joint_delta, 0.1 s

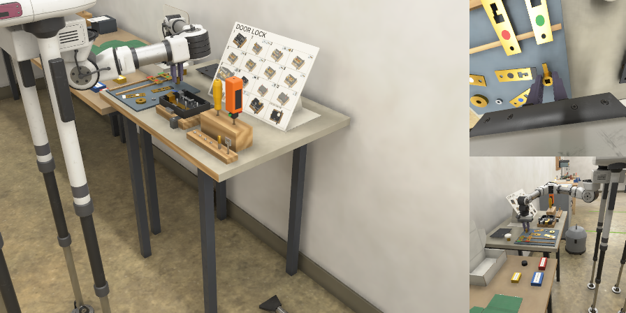R joints 24 96 -95 99 -85 84 -16, 710 223 922, 0 0 -100, 100 2 0, 19. Torso joints 661. Base. Camera -283 -1424 1691, 53 68 -51, 79 -62 0

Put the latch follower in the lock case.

R554524528546526517493482 B500500500
